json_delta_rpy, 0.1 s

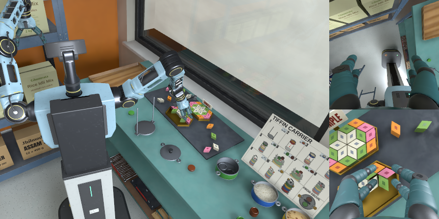R 128 -630 66, -15 -41 -90, -93 36 0, 31, tips 19 -24 131, 19 24 131, -19 24 131, -19 -24 131. L 511 164 438, 0 0 -100, 0 -100 0, 112, tips 19 66 131, 19 -66 131, -19 -66 131, -19 66 131. Base. Camera -946 9 1083, 71 -32 -62, -35 -93 8

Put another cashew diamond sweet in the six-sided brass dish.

{"right": {"position": {"x": -19.9, "y": -6.7, "z": 1.3}, "rotation": {"roll": 1.2, "pitch": -0.7, "yaw": -2.6}}}
